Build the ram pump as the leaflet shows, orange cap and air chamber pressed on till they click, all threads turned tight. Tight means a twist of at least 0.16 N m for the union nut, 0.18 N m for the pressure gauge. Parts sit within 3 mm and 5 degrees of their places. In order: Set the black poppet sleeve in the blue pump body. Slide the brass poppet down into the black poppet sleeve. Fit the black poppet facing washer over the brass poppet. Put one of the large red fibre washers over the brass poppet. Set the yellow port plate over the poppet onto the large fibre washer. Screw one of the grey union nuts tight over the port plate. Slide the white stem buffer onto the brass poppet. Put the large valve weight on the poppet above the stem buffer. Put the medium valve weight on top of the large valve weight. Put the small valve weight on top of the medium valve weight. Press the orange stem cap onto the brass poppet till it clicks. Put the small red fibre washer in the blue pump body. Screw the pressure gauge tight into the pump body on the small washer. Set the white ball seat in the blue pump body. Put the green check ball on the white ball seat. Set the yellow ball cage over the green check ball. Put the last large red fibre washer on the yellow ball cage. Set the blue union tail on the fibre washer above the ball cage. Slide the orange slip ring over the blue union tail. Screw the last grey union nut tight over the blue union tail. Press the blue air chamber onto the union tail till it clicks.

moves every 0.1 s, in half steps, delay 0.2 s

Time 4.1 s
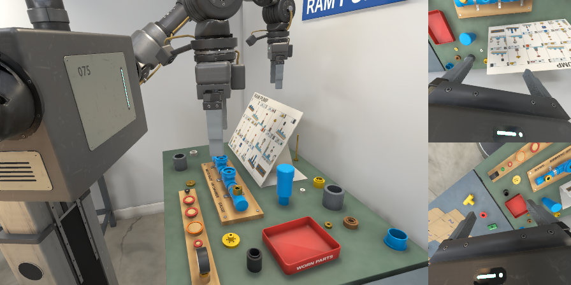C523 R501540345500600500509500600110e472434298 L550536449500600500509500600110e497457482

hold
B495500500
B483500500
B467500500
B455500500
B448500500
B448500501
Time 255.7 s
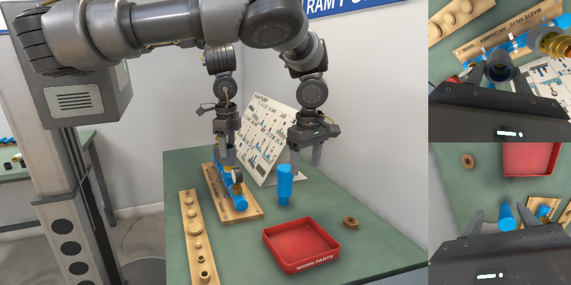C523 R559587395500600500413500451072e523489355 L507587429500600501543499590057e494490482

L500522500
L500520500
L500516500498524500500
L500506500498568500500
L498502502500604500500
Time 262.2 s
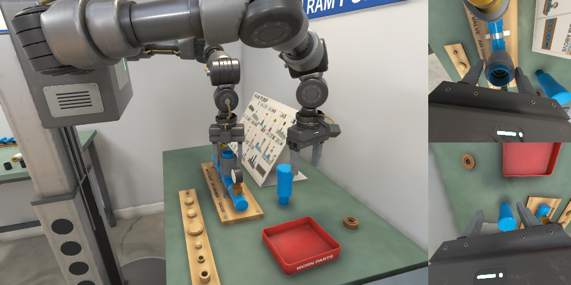C523 R559587395500600500413500451072e523489355 L507595429500600500600500495067e494503483

L500500500500478500500
L500498500500562500500
L500500500500606500500e500466488
L498500500500618500500
L498500500500618500495
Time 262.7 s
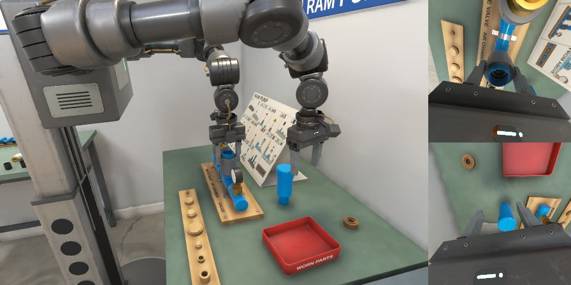C523 R559587395500600500413500451072e523489355 L507595429500600500599500515057e494501483

L498500500500618500500
L498500500500618500500
L496500501500618500500e499488494
L496500501500616500500e500502500
L496500501500616500500e500506502
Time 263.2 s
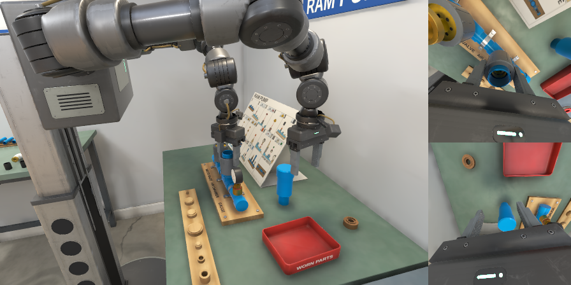C523 R559587395500600500413500451072e523489355 L507595429500600500562500421057e494492479

L496500501500618500500e500500498
L496500503500618500500e500502502
L496500503500616500500e500498500
L496500503500616500500e500498500
L496500503500618500500e500504502
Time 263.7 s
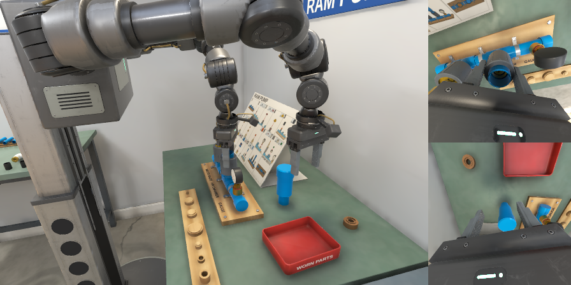C523 R559587395500600500413500451072e523489355 L507595428500600500463500407057e494492479

L497500505500618500500e501504504
L497500505500618500500e501504504
L497500505500618500500e501504504
L497500505500616500500e500500502
L499500504500616500500e500498500
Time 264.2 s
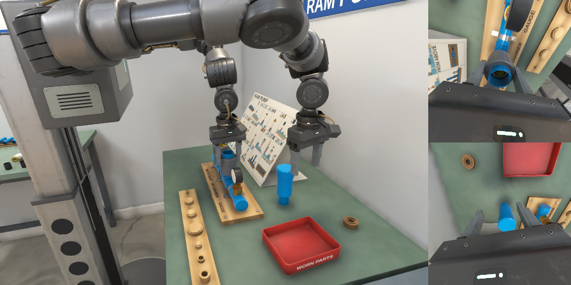C523 R559587395500600500413500451072e523489355 L507595428500600500401500485057e494492479

L499500504500616500500e500496500
L499500504500618500500e500498502
L499500504500618500500
L501500504500610500500
L501500504500570500500
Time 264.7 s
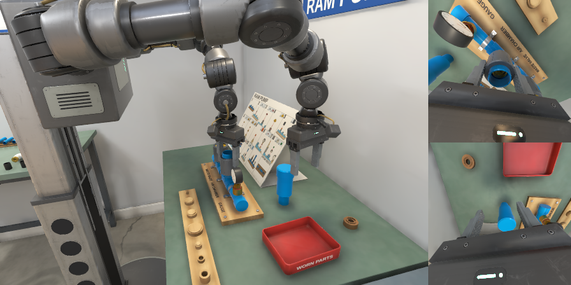C523 R559587395500600500413500451072e523489355 L507595428500600500437500578057e494492478

L501500504500528500500
hold
hold
hold
L501500504500452500510
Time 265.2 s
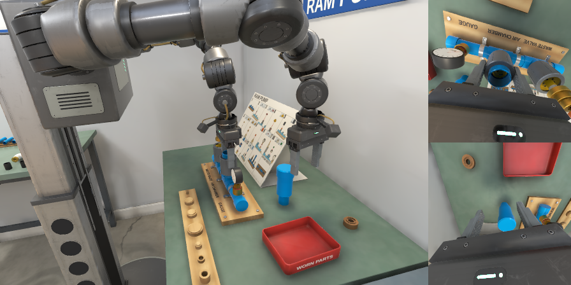C523 R559587395500600500413500451072e523489355 L506595428500600500475500597057e493489476

L501500504500406500500
L500500502500384500500
L500500500500382500500
L500500500500380500500
L500500498500382500500
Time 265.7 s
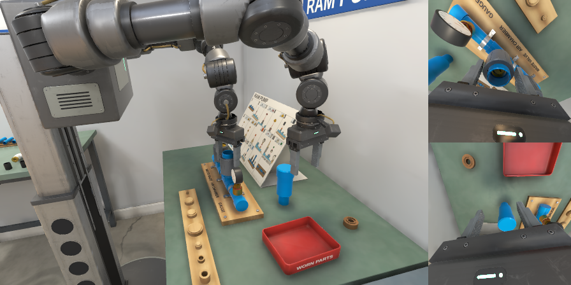C523 R559587396500600500413500451072e523489355 L507595429500600500423500564067e494493479

L500500500500382500500
L500498500500382500500
L500498500500384500500e499520508
L500500500500384500500e500512502
L500500500502384500500e498500500
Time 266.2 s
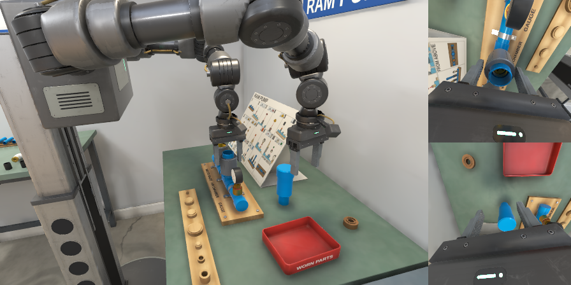C523 R559587395500600500413500451072e523489355 L507595429500600499406500465067e494501483

L498500500502382500500e500504498
L498498500500384500500e502498498
L498500500500384500500e500504502
L500498500500384500500e501496496
L500500500500384500500e500500500
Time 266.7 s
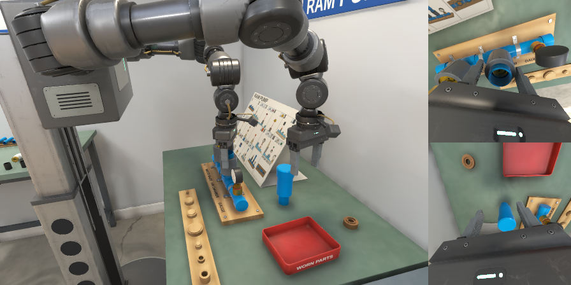C523 R559587395500600500413500451072e523489355 L507595429500600500482500402067e494503483

L500498500500382500500e500492500
L500500500500382500500
L500498500500384500500e500500500
L500500500500382500500e500492498
L500500500500382500500e501498496
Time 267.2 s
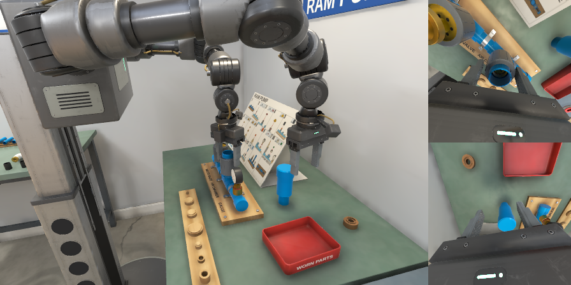C523 R559587395500600500413500451072e523489355 L507595429500600500576500435067e494503483

L498500500500382500500e500502500
L498498500500382500500e500500500
L500498502500398500486e501488496
L500502500500476502500
L500500500500560500500
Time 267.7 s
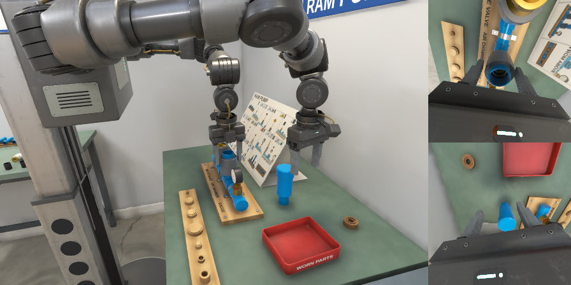C523 R559587395500600500413500451072e523488355 L507595429500600500595500532067e494502483

L500500500500606500500e500468488
L500500500500618500500
L498500500500620500500
L498500500500618500495
L498500500500618500500e499484492
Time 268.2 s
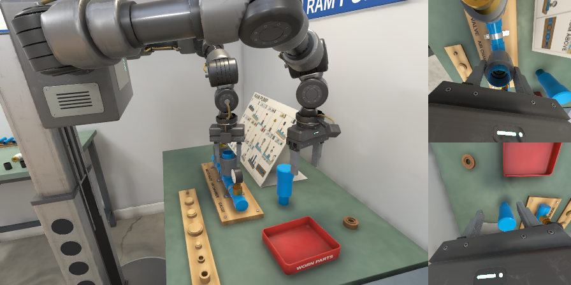C523 R559587395500600500413500451072e523489355 L507595429500600500596500472057e494496481

L496500501500618500500e499492496
L496500501500618500500e499494496
L496500501500616500500e500502500
L496500501500618500500e503504506
L496500503500618500500e500502502
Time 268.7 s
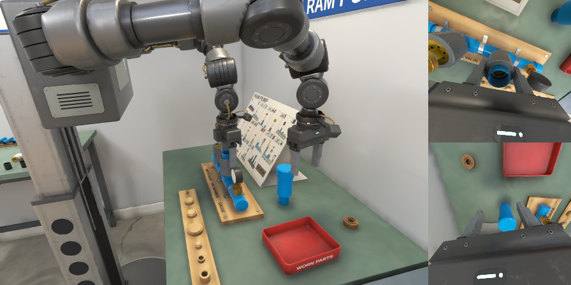C523 R559587395500600500413500451072e523489355 L507595429500600500524500403057e494492479

L494500503500616500500e500500502
L494500503500618500500e500500502
L496500503500616500500e503502506
L497500505500618500500e501504504
L497500505500618500500
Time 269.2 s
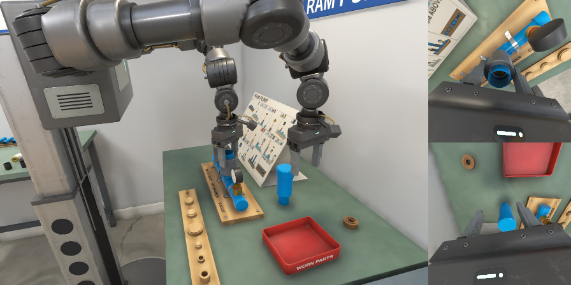C523 R559587395500600500413500451072e523489355 L507595428500600500428500431057e494492479

L497500505500618500500e501500504
L497500505500616500500e501510508
L499500506500616502500e503504508
L499500506500618502500e500502502
L499500506500618500500
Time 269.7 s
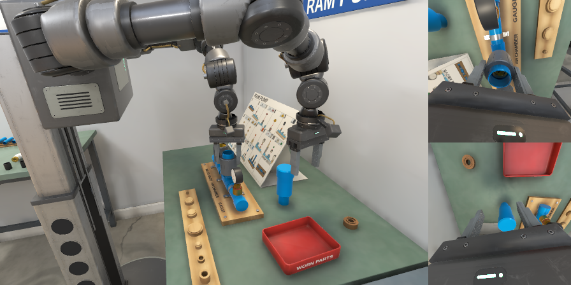C523 R559587395500600500413500451072e523489355 L507595428500600500404500527057e494493479

L499500504500618500500
L501500504500608500500
L501500504500570500500
L501500504500528500500
hold
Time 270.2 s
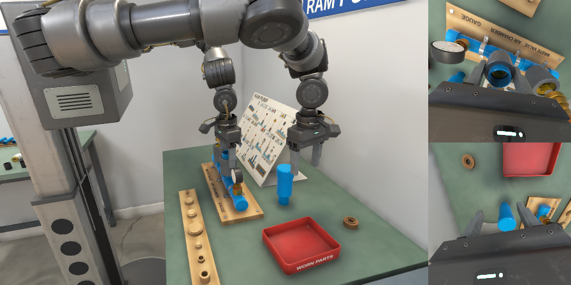C523 R559587395500600500413500451072e523489355 L506595428500600500470500595057e493489477

hold
hold
L501500504502454500510
L501500504502408500500
L500500502500384500500
L500500500500382500500
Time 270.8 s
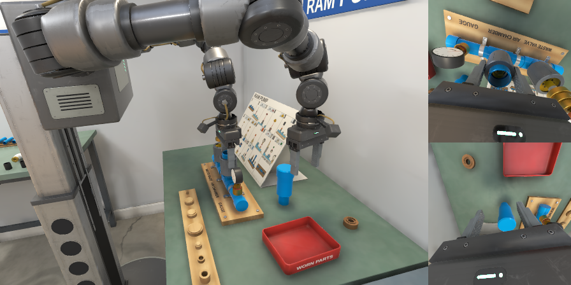C523 R559587395500600500413500451072e523489355 L506595429500600500466500594061e493489476

L500500500500382500500
L500500500500384500500
L500500500500386500500
L500500500500384500500
L500500500500384500500
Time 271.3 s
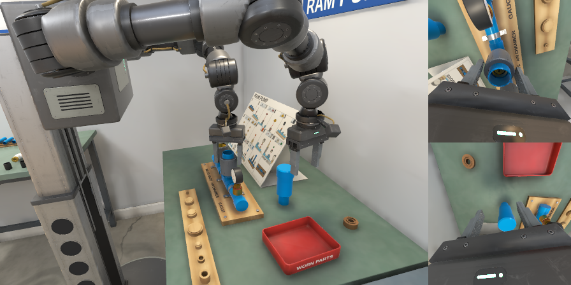C523 R559587395500600500413500451072e523489355 L507595429500600500402500519067e494497481

L498500500502384500500e498514502
L498500500502384500500
L500498500500386500500e502498498
L500500500500386500500e500496500
L500498500500384500500e500492500
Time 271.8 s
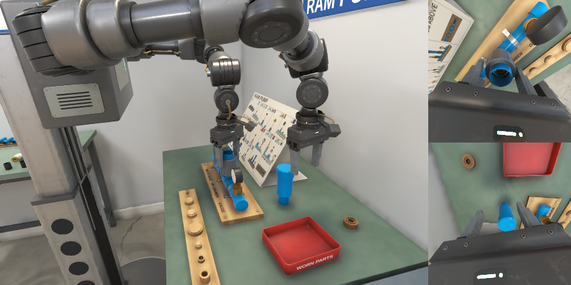C523 R559587395500600500413500451072e523489355 L507595429500600500434500425067e494503483

L498500500500384500500
L500500500502384500500e498500500
L500500500502384500500e499496496
L500498500500386500500e502496498
L498500500500384500500e500498500
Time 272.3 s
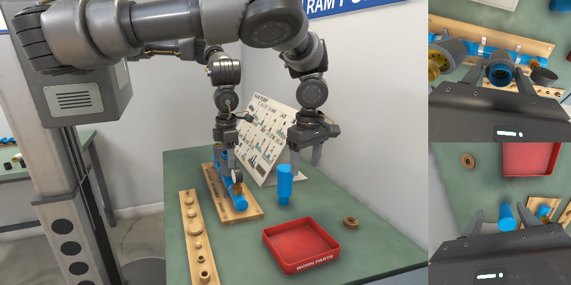C523 R559587395500600500413500451072e523489355 L507595429500600500530500405067e494504483

L500498500500382500500e500500500
L500500500500384500500e500494498
L500500500500384500500
L500498500500384500500e502498498
L498500500500398500484
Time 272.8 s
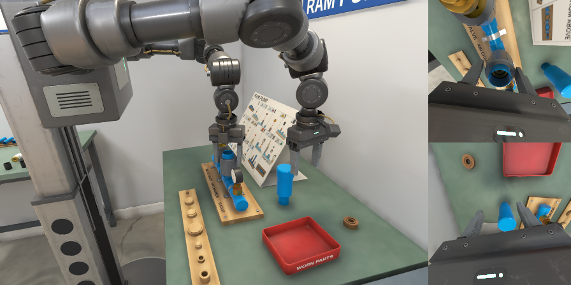C523 R559587395500600500413500451072e523489355 L507595429500600500597500477067e494503483

L500500502500472500500
L500500500500554500500e501478492
L500500500500598500500
L498500500500608500500
L498500500500608500500
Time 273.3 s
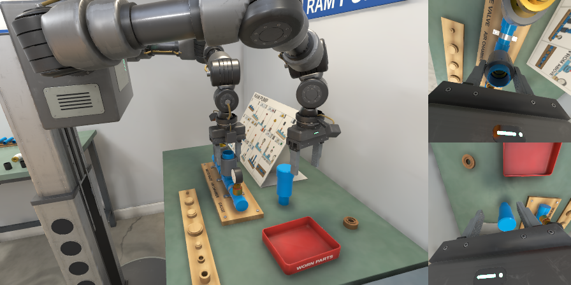C523 R559587395500600500413500451072e523489355 L507595429500600500598500520057e494502483

L498500500500608500494
L498500500500610500500e497466482
L496500501500608500500e498476488
L496500501500608500500e499488494
L496500501500610500500e500502500
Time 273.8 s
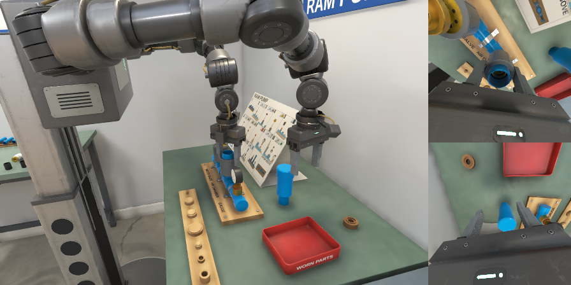C523 R559587395500600500413500451072e523489355 L507595429500600500572500431057e494494480

L496500501500608500500
L496500503500606500500e500500500
L496500503500608500500e500500502
L496500503500608500500e501506504
L496500503500608500500e503504506
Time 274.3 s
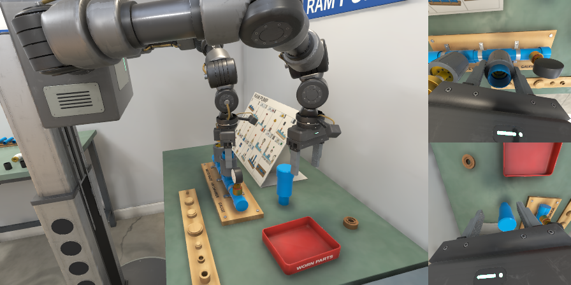C523 R559587395500600500413500451072e523489355 L507595428500600500485500401057e494492478

L497498505500608500500e500498502
L497498505500610500500e501500504
L497498505500608500500e501502506
L497498505500608500500e501502504
L497498505500606500500
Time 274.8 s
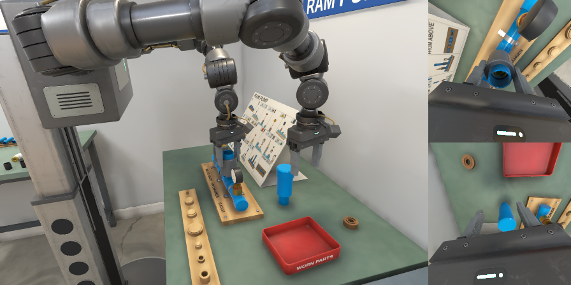C523 R559587395500600500413500451072e523489355 L507595428500600500410500456057e494493478

L499498504500598500500e500498502
L499498504500590500500
L499498506500576500500e501506508
L499498506500562500500
L496498503500552500500
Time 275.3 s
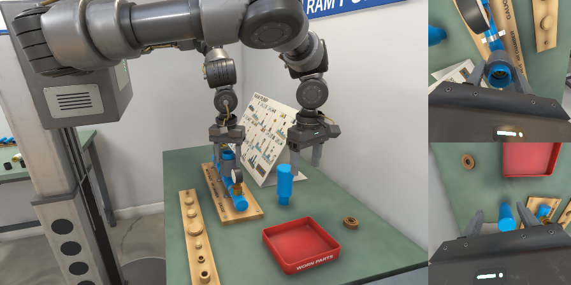C523 R559587395500600500413500451072e523489355 L507596428500600500409500542057e494492478

L496500499500542500500
L496500499500532500500
L496498501500524500500
L496498503500514500500
hold
